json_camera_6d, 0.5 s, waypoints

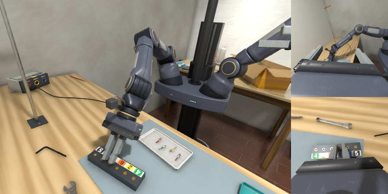R -104 176 437, -37 91 -16, -86 -27 43, 14. L 336 -154 394, -95 -13 27, 28 -10 95, 110. Camera 405, 7 -89 -45
{"right": {"position": [-0.104, 0.176, 0.437], "rotation": [-0.344, -0.298, -0.890, -0.863, -0.274, 0.425], "gripper": 0.014}, "left": {"position": [0.336, -0.154, 0.394], "rotation": [0.096, -0.987, -0.131, 0.282, -0.099, 0.954], "gripper": 0.110}}

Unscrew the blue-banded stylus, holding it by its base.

{"right": {"position": [-0.102, 0.175, 0.435], "rotation": [-0.626, -0.450, -0.637, -0.481, -0.421, 0.769], "gripper": 0.014}, "left": {"position": [0.337, -0.154, 0.394], "rotation": [0.095, -0.987, -0.129, 0.281, -0.098, 0.955], "gripper": 0.110}}
